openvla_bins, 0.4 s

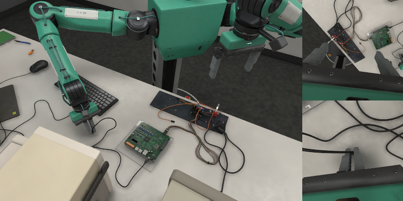R -265 135 917, 17 84 52, -77 45 -46, 8. L 238 -91 609, -1 67 75, -96 21 -20, 110. Camera 806, 1 -67 -75

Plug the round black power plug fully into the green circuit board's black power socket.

135 137 126 138 128 131 13 128 128 128 128 128 128 255
